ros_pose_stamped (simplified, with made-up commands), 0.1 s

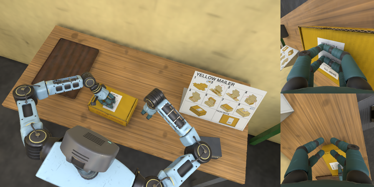R 470 -121 993, 14 0 -99, -92 36 -13, 14, tips 19 -15 131, 19 15 131, -19 15 131, -19 -15 131. L 472 114 889, -1 -58 -81, 1 81 -58, 0, tips 19 -3 128, 19 -12 133, -19 -11 133, -19 -2 126. Base. Camera -40 -135 2085, 47 8 -88, 36 -93 10
right_pose: {position: {x: 0.4697, y: -0.1206, z: 0.9933}, orientation: {x: -0.564, y: 0.823, z: -0.039, w: 0.056}}
right_gripper: {position: 0.0143}
right_thumb: {thumb_x: 0.0190, thumb_y: -0.0151, thumb_z: 0.1310}
right_index: {index_x: 0.0186, index_y: 0.0153, index_z: 0.1313}
right_middle: {middle_x: -0.0186, middle_y: 0.0155, middle_z: 0.1307}
right_ring: {ring_x: -0.0186, ring_y: -0.0154, ring_z: 0.1307}
left_pose: {position: {x: 0.4718, y: 0.1142, z: 0.8890}, orientation: {x: -0.008, y: -0.952, z: 0.305, w: 0.002}}
left_gripper: {position: 0.0000}
left_thumb: {thumb_x: 0.0186, thumb_y: -0.0027, thumb_z: 0.1278}
left_index: {index_x: 0.0186, index_y: -0.0123, index_z: 0.1335}
left_middle: {middle_x: -0.0186, middle_y: -0.0113, middle_z: 0.1330}
left_ring: {ring_x: -0.0186, ring_y: -0.0024, ring_z: 0.1263}
base: {forward: 0.0000, left: 0.0000, turn_left: 0.000}

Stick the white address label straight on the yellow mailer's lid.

right_pose: {position: {x: 0.4709, y: -0.1192, z: 0.9927}, orientation: {x: -0.564, y: 0.823, z: -0.039, w: 0.056}}
right_gripper: {position: 0.0142}
right_middle: {middle_x: -0.0186, middle_y: 0.0158, middle_z: 0.1305}
right_ring: {ring_x: -0.0186, ring_y: -0.0154, ring_z: 0.1306}
left_pose: {position: {x: 0.4713, y: 0.1150, z: 0.8829}, orientation: {x: -0.008, y: -0.953, z: 0.302, w: 0.004}}
left_thumb: {thumb_x: 0.0187, thumb_y: -0.0020, thumb_z: 0.1288}
left_index: {index_x: 0.0186, index_y: 0.0036, index_z: 0.1274}
left_middle: {middle_x: -0.0186, middle_y: 0.0029, middle_z: 0.1273}
left_ring: {ring_x: -0.0186, ring_y: -0.0009, ring_z: 0.1284}
base: {forward: 0.0000, left: -0.0001, turn_left: 0.000}
